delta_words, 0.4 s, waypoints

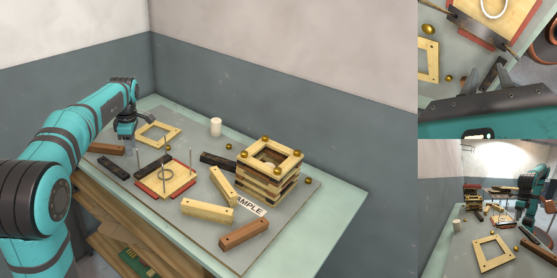R -257 674 914, 0 100 0, 1 0 -100, 41. Base. Camera 789, 1 57 82, 100 -2 0

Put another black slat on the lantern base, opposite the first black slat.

R left 47 up 1 near 4 cw 28
